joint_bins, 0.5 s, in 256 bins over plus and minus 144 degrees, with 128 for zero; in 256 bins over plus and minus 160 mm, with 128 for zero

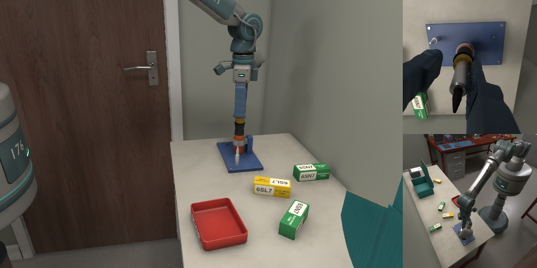R joints -11 71 52 0 58 36, 753 142 161, -1 -1 -100, 42 91 -1, 37. Torso joints 356. Camera 422 -656 478, 22 88 -42, 97 -25 -1

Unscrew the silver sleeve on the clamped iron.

129 128 127 128 128 181 104 128
